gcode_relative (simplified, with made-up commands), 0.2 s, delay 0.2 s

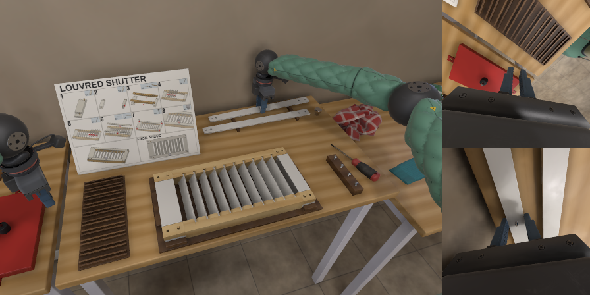R 1019 -252 25, 0 0 -100, -100 -3 0, 33. L 648 481 162, 0 0 -100, -92 -38 0, 14. Base. Camera 139 193 736, 68 -21 -70, -29 -96 1

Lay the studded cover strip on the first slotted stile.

T1 G91 G1 X-17.6 Y1.9 Z28.6 A0.0 B0.0 C0.0 S0.2
T2 G91 G1 X-0.4 Y0.3 Z0.1
